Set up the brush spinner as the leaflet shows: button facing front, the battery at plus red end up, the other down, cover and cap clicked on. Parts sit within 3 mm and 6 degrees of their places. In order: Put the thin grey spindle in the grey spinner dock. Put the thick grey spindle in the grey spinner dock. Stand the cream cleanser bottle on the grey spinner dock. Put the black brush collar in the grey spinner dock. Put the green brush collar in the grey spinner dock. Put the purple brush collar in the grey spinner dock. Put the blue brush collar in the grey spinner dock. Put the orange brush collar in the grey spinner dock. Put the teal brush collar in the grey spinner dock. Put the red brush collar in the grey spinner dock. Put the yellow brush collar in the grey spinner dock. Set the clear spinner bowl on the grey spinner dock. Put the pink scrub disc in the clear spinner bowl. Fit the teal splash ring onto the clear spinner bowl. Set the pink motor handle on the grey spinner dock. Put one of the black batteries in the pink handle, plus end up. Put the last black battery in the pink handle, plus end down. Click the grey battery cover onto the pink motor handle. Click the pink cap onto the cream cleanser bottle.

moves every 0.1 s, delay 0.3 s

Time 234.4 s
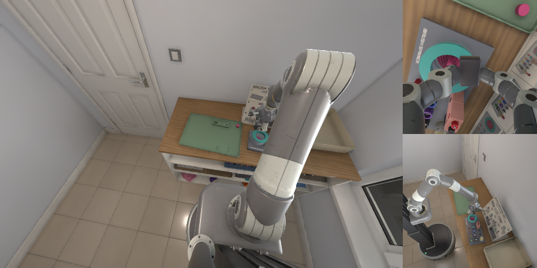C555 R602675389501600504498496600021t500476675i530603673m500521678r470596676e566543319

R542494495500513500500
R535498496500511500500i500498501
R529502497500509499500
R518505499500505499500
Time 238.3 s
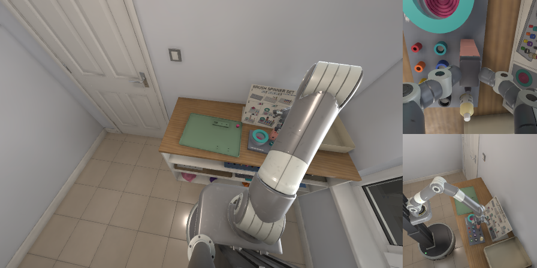C555 R632678386500600505528496596021t500477675i530600675m500521677r470595677e579551323

Rt500517494i500499500m500473489
Rt500506498m500490497
Rt500499500i500501500m500501500
Rt500498500i500501500m500502500
Rt500497500m500503500
R500501500t500496500m500502500
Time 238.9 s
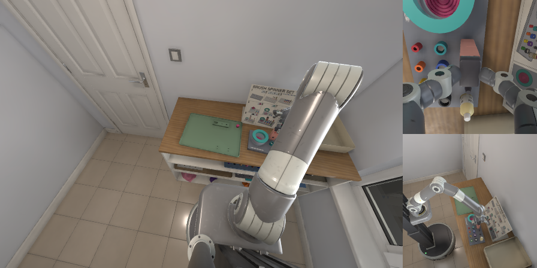C555 R632678385500600505528496596023t500476675i530599675m500522678r470595677e579551323

Rm500502500
hold
Ri500501499m500502500r500502499
Ri500513492r500515491
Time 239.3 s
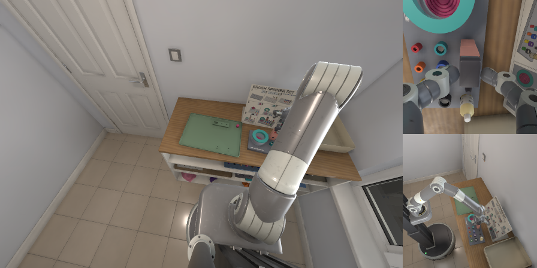C555 R632679385500600504528496596030t500472675i530600675m500525678r470595677e579551323

Rt500499501i500519488m500502500r500519489
Ri500519487r500520488
Rt500499501r500517488
R500499500i500508493r500512491
R500494500
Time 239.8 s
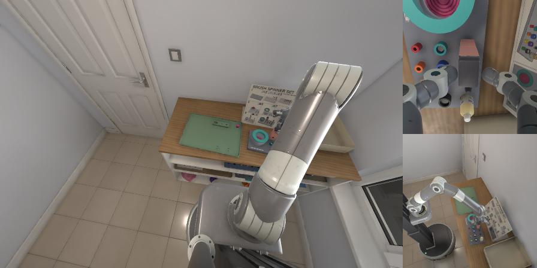C555 R632679385500600504528496596033t500471675i530613666m500527678r470609669e579551323

R499487500i500504496r500504497
R495483502500499500500r500501499
R489481506500497500500t500501500m500499500
R479481511500495500500r500501499
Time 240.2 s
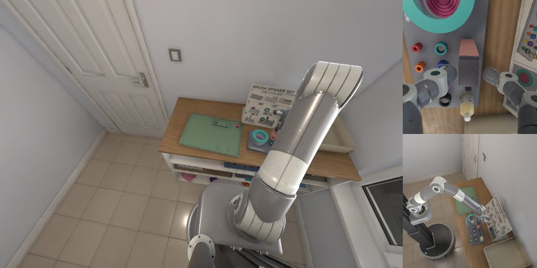C555 R632677385500600504528496596035t500470676i530623659m500528678r470624658e579550321

R469481516499493500500r500502498
R461483520499491500500
R457485523500489500500
R454489524500488500500r500503497
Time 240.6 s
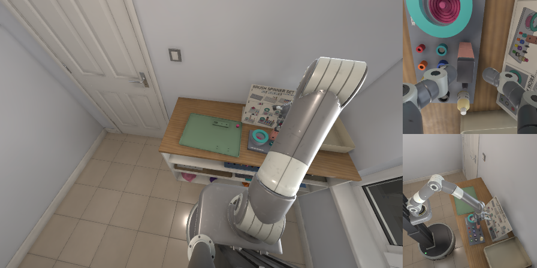C555 R625669389500600505523496597033t500471676i530624657m500527678r470623659e573546320

R453493524500488500500
R453500524500489500500
R454507524500489500500
R457517523500489500500
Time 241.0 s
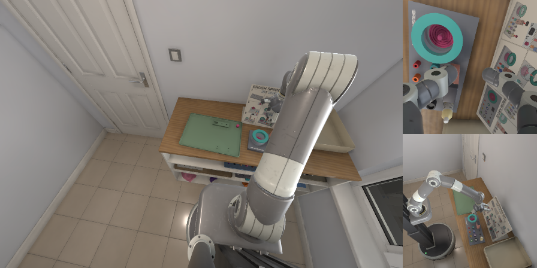C555 R603662400499600504503496600033t500471676i530624657m500527678r470622659e565544321

R460526521500490500500
R467535517500492500500
R474542513500493500500
R483547508501495500500
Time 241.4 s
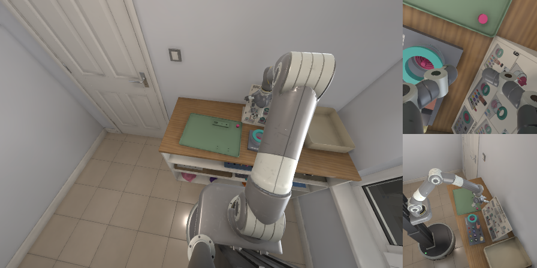C555 R586668409499600504489496599033t500471676i530625657m500527678r470622659e559549327

R490546505
R496540502501499500500
R499533501
R501523500
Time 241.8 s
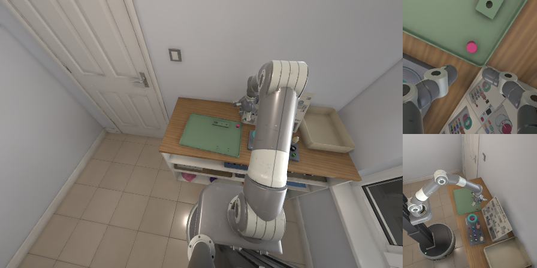C555 R575687414499600503479497598033t500471676i530625657m500527678r470622659e558559336

R501515499
R500507499
hold
hold
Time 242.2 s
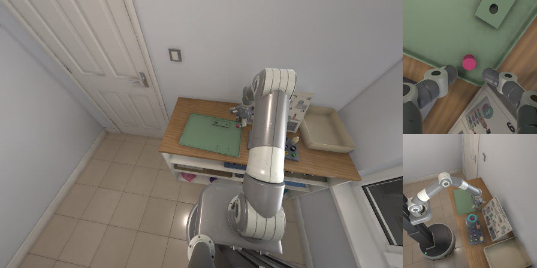C555 R574700415499600503479497598033t500471676i530625657m500527678r470622659e558566340

hold
R501503500
R501506500
R501509500
R501510501
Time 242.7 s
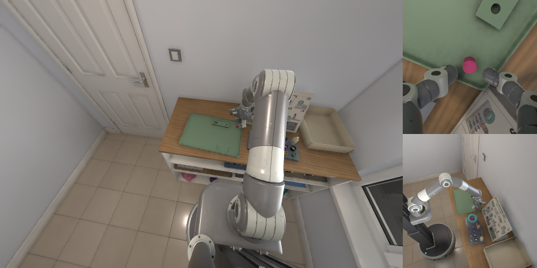C555 R574701415499600504479496598033t500471676i530625657m500527678r470622659e559566341

R500510501
R500509500t500504500m500496500r500503498
R500507500t500505500m500495500
R500504500t500505500
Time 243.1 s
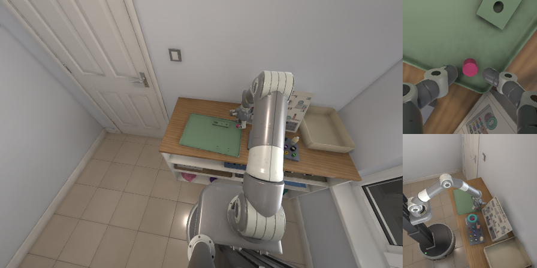C555 R575705415499600504479496598033t500471676i530625657m500527678r470622659e559569342

Rt500505500m500495500
R500501500t500505500m500495500
Rt500505500
Rt500503499i500500501m500495498
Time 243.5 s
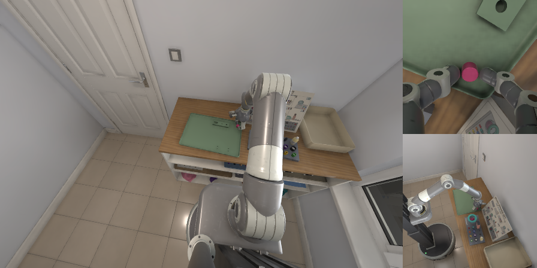C555 R575708415499600504479496598024t500475676i530625657m500523678r470624657e559570343

Rt500512495i500496504m500481492r500495505
Rt500520491i500493506m500469485r500493506
R500500500t500523490i500493506m500466483r500493506
R500494500i500492506r500490508
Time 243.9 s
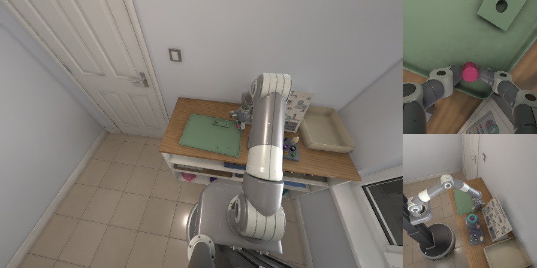C555 R575708415499600504479496598018t500478676i530624657m500520678r470624657e559570343

R500486500i500492506r500493505
R500476500i500492506r500495503
R500469500i500492505
R501460499i500492505r500501499
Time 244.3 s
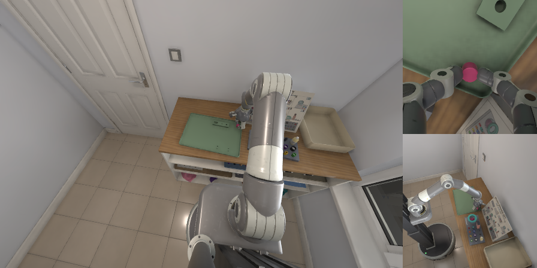C555 R575705415499600504479496598016t500479675i530615665m500519677r470611668e559568342

R504453498i500492505r500503498
R510450496i500492505
R518452492i500492504
R527458488
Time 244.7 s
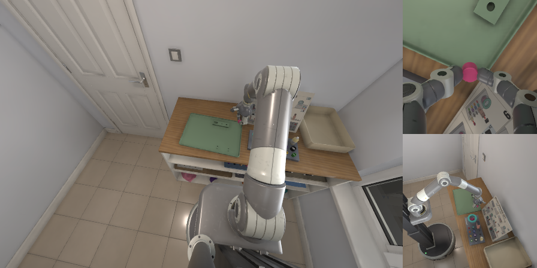C555 R575688415499600504479496598016t500479675i530606671m500519677r470603673e558558335

R536465484
R542473482i500497501
R546480480e514491487
R548488479500499500500
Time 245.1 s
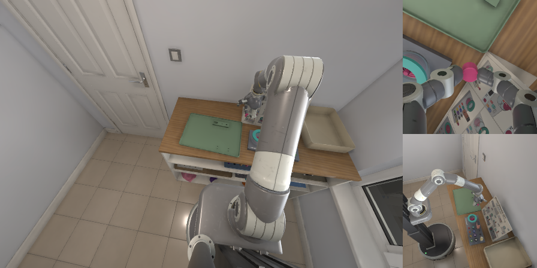C555 R587669410499600504479495598016t500479675i530598675m500519677r470604673e562548326

R548493479
R549498479
R550502479499500500500
R549505479
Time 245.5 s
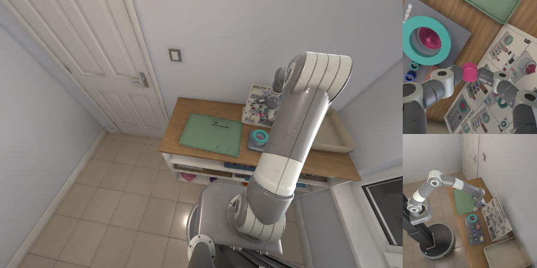C555 R611662400499600505478495597016t500479675i530595676m500519677r470604673e570545320

R548507479499500499500
R548510479
R547513479
R547515479
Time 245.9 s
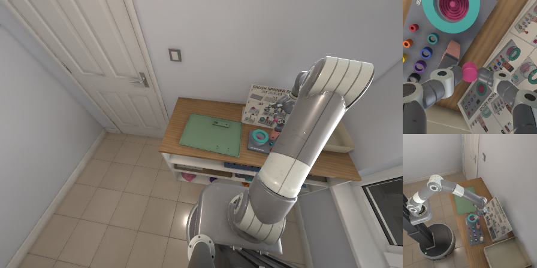C555 R633665390499600503477496597016t500479675i530595676m500519677r470604673e580548319

R547517480500499500500
R544519481
R540521482
R532521486
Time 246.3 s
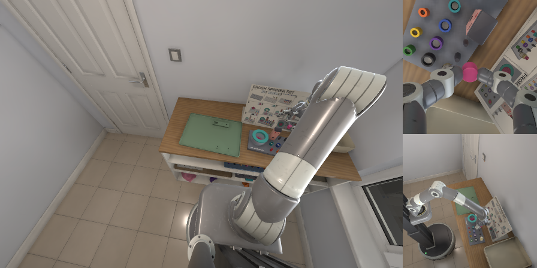C555 R651671382499600503477497597016t500479675i530595676m500519677r470604673e592554318

R523520490
R513517494
R505513497
R501506499
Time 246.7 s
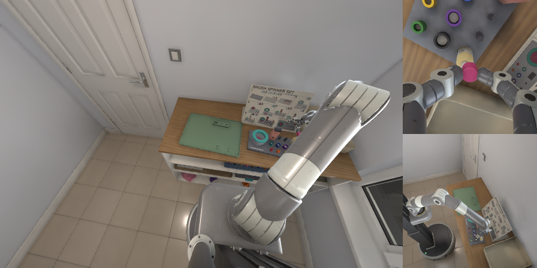C555 R666680376498600503477497597016t500479675i530595676m500519677r470604673e602563317

hold
hold
R500500500
hold
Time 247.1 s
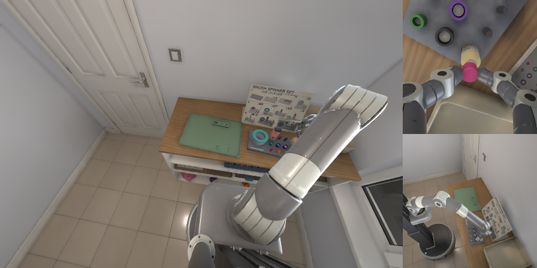C555 R667684375499600503477497597016t500479675i530595676m500519677r470604673e603565318

R500502502499500500500
R500503503498500501500
R500503502
R501502501
R500503499
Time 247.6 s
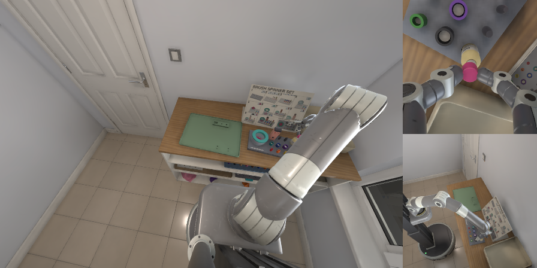C555 R667684376499600502477497597016t500479675i530595676m500519677r470604673e603566319

R499504500
R499505500
R500504500
R500504500
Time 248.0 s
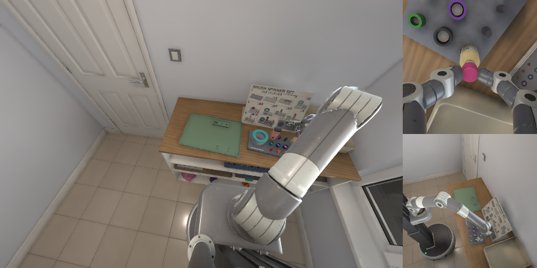C555 R667686376498600501477498597016t500479675i530595676m500519677r470604673e604567319

R500504500
R500504500
R500503500
R500502500
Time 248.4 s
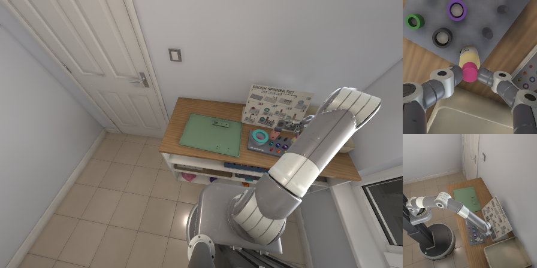C555 R667688376498600501477498597016t500479675i530595676m500519677r470604673e604568320

hold
hold
hold
R500503500
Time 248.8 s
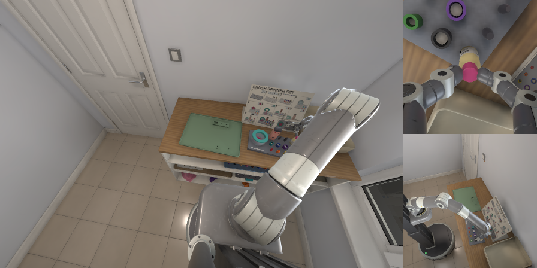C555 R667689376498600502477498597016t500479675i530595676m500519677r470604673e605569320

R500504500
R500505500
R499506500
R499506499
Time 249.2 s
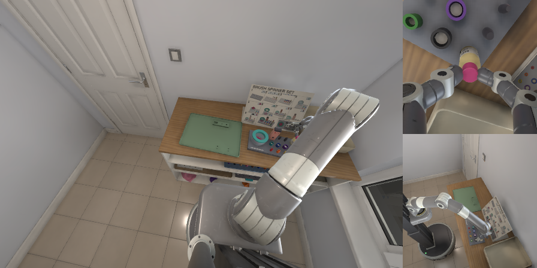C555 R668689376498600502477498597016t500479675i530595676m500519677r470604673e605569320

R500507499
hold
R500500500500500500500
hold
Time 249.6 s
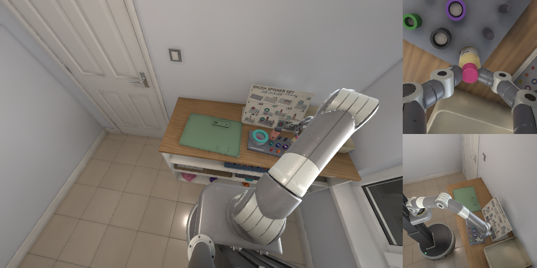C555 R668690376498600502477498597016t500479675i530595676m500518677r470604673e605569320

hold
hold
hold
hold
R499501500
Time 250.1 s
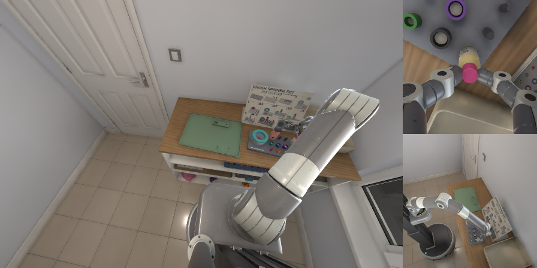C555 R668690376498600502477498597016t500479675i530595676m500518677r470604673e605569320

R499500500t500517493i500499500m500475490r500503498
Rt500506498m500491497r500501499
Rt500499500i500501500m500501500r500501500
Rt500498500i500501500m500502500r500501500
Rt500497500m500503500
Rt500497500
Rt500497500i500502499m500502500r500501499
